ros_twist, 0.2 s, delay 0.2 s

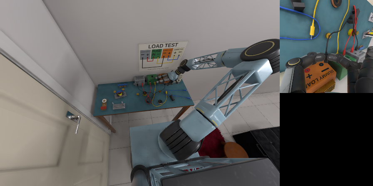R 622 -158 866, 0 55 -83, 3 83 55, 4, tips 0 -16 157, 30 124 158, 0 12 160, -30 118 163. Camera 12 195 1665, 55 -8 -83, -15 -99 0

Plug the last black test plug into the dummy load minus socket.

twist: {linear: {x: 0.009, y: -0.002, z: -0.027}, angular: {x: 0.00, y: 0.00, z: 0.00}}
gripper: {position: 0.000}
thumb: {thumb_x: 0.000, thumb_y: 0.000, thumb_z: 0.000}
index: {index_x: 0.000, index_y: 0.000, index_z: 0.000}
middle: {middle_x: 0.000, middle_y: 0.000, middle_z: 0.000}
ring: {ring_x: 0.000, ring_y: 0.000, ring_z: 0.000}
